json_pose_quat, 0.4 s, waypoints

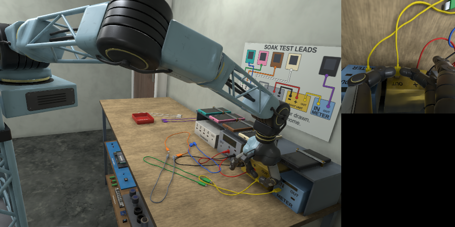R 579 -629 42, 22 2 -98, 29 95 8, 7, tips 0 -18 159, 30 97 176, 0 13 162, -30 99 174. Base. Camera -139 -821 489, 71 63 -32, 68 -73 7
{"arm": {"position": [0.579, -0.629, 0.042], "rotation": [0.106, 0.150, 0.983, 0.027], "gripper": 0.007, "thumb": [0.000, -0.018, 0.159], "index": [0.030, 0.097, 0.176], "middle": [0.000, 0.013, 0.162], "ring": [-0.030, 0.099, 0.174]}, "base": [0.000, 0.000, 0.000]}

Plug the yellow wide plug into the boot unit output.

{"arm": {"position": [0.574, -0.626, 0.040], "rotation": [0.129, 0.163, 0.978, 0.034], "gripper": 0.017, "thumb": [0.000, -0.021, 0.158], "index": [0.030, 0.127, 0.155], "middle": [0.000, 0.019, 0.160], "ring": [-0.030, 0.122, 0.159]}, "base": [0.000, 0.000, 0.001]}
